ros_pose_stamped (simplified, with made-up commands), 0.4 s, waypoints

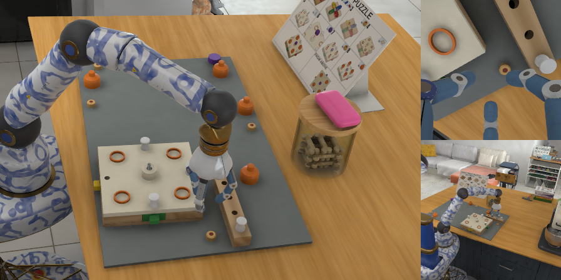R 427 -345 114, -1 1 -100, 37 -93 -1, 42, tips 0 -29 147, 25 15 147, -25 14 146. Base. Camera 17 -1304 1152, 30 71 -64, 94 -32 9
pose: {position: {x: 0.4270, y: -0.3449, z: 0.1139}, orientation: {x: -0.982, y: -0.187, z: 0.006, w: 0.005}}
gripper: {position: 0.0416}
thumb: {thumb_x: 0.0000, thumb_y: -0.0289, thumb_z: 0.1465}
index: {index_x: 0.0249, index_y: 0.0146, index_z: 0.1469}
middle: {middle_x: -0.0248, middle_y: 0.0142, middle_z: 0.1464}
base: {forward: 0.0000, left: 0.0000, turn_left: 0.000}

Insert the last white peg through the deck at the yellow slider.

pose: {position: {x: 0.4959, y: -0.3867, z: 0.1014}, orientation: {x: -0.981, y: -0.195, z: 0.002, w: 0.003}}
gripper: {position: 0.0418}
thumb: {thumb_x: 0.0000, thumb_y: -0.0293, thumb_z: 0.1464}
index: {index_x: 0.0243, index_y: 0.0144, index_z: 0.1462}
middle: {middle_x: -0.0252, middle_y: 0.0150, middle_z: 0.1471}
base: {forward: 0.0002, left: 0.0002, turn_left: 0.000}
